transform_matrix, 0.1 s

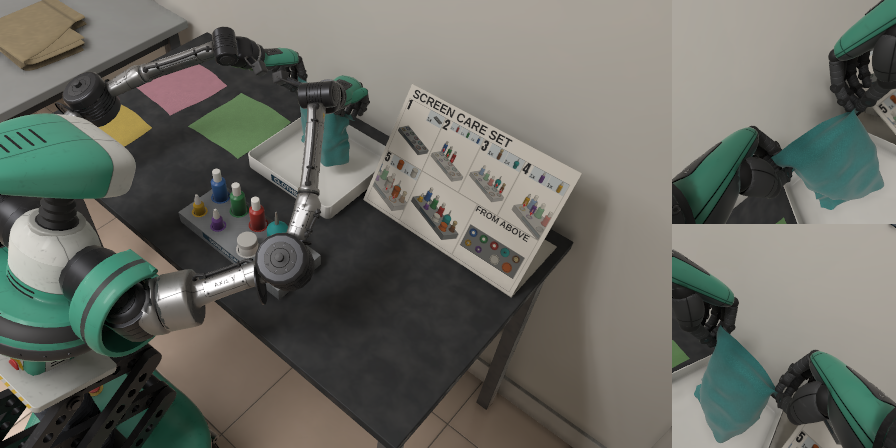R 743 -218 218, 25 13 -96, 95 14 27, 0, tips 15 45 122, 21 57 125, 4 55 124, -13 53 122, -28 55 109. L 759 -70 198, 23 -20 -95, -93 25 -27, 0, tips 16 -47 122, 21 -55 126, 4 -48 124, -13 -47 122, -28 -50 109. Base. Camera -159 -912 1124, 52 41 -75, 62 -78 1
right matrix: -0.170 0.952 0.254 0.743 0.982 0.142 0.125 -0.218 0.083 0.271 -0.959 0.218; gripper: 0.000; thumb: 0.015 0.045 0.122; index: 0.021 0.057 0.125; middle: 0.004 0.055 0.124; ring: -0.013 0.053 0.122; little: -0.028 0.055 0.109
left matrix: -0.288 -0.930 0.226 0.759 -0.949 0.246 -0.197 -0.070 0.127 -0.272 -0.954 0.198; gripper: 0.000; thumb: 0.016 -0.047 0.122; index: 0.021 -0.055 0.126; middle: 0.004 -0.048 0.124; ring: -0.013 -0.047 0.122; little: -0.028 -0.050 0.109
base: 0.000 0.000 0.000

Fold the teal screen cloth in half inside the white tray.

right matrix: -0.144 0.956 0.255 0.743 0.987 0.120 0.107 -0.220 0.072 0.267 -0.961 0.218; thumb: 0.017 0.057 0.116; index: 0.020 0.047 0.121; middle: 0.004 0.053 0.123; little: -0.027 0.054 0.109
left matrix: -0.264 -0.935 0.237 0.760 -0.957 0.223 -0.185 -0.068 0.120 -0.276 -0.954 0.195; thumb: 0.017 -0.061 0.115; index: 0.020 -0.044 0.121; middle: 0.005 -0.044 0.122; ring: -0.012 -0.048 0.122; little: -0.027 -0.049 0.109
